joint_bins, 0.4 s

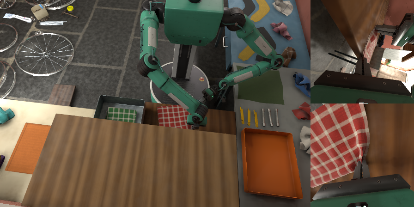R joints 91 -4 -118 64 -76 65 -114, 633 94 15, 1 0 -100, 2 100 0, 3. L joints 18 55 -62 125 -8 -22 142, 471 108 8, 65 -67 -36, 25 -26 93, 3. Torso joints 578. Base. Camera 1161 -70 1277, -46 -7 -88, -13 99 -1

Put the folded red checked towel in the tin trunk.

129 130 128 130 128 128 123 6 135 130 121 130 120 125 128 1 129 128 128 128
